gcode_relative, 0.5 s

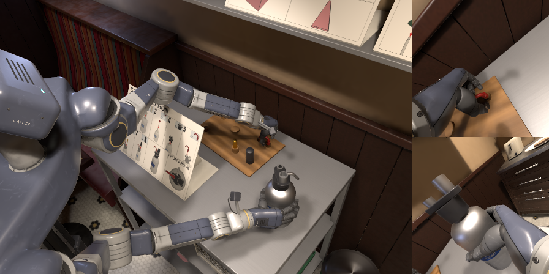R 551 203 973, 51 81 -30, 85 -53 1, 90, tips 16 -10 123, 22 95 125, 5 95 126, -12 95 122, -26 90 109. L 560 528 906, 0 0 -100, -76 -66 0, 23, tips 15 -18 125, 16 -69 126, 6 -43 75, -10 -40 66, -21 -39 60. Base. Camera 401 -404 1902, -7 70 -71, 99 -2 -11

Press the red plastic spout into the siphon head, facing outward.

T1 G91 G1 X0.0 Y0.0 Z0.0 A0.0 B0.0 C0.0 S75.0
T2 G91 G1 X-0.7 Y0.2 Z-7.9 A0.0 B0.0 C0.0 S9.9
T2 M100 (thumb) 0.0 -9.0 -1.6
T2 M100 (index) 0.3 7.8 -1.8
T2 M100 (middle) 0.1 0.1 -1.7
T2 M100 (ring) 0.0 0.1 -1.0
T2 M100 (little) -0.3 -0.3 -1.6
